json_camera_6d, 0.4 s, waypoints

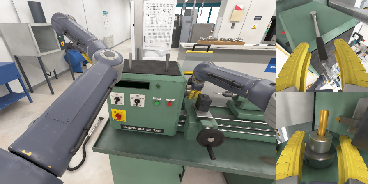R 353 -9 833, 9 41 91, -13 91 -39, 81. L -229 -194 749, 45 49 75, 14 -87 48, 62. Camera 719, 0 -87 -49
{"right": {"position": [0.353, -0.009, 0.833], "rotation": [0.988, 0.078, -0.134, -0.125, 0.910, -0.394], "gripper": 0.081}, "left": {"position": [-0.229, -0.194, 0.749], "rotation": [-0.883, 0.110, 0.456, 0.139, -0.867, 0.479], "gripper": 0.062}}

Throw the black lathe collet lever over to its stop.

{"right": {"position": [0.356, -0.001, 0.859], "rotation": [0.988, 0.076, -0.134, -0.125, 0.905, -0.407], "gripper": 0.050}, "left": {"position": [-0.222, -0.188, 0.760], "rotation": [-0.882, 0.110, 0.457, 0.139, -0.868, 0.477], "gripper": 0.060}}
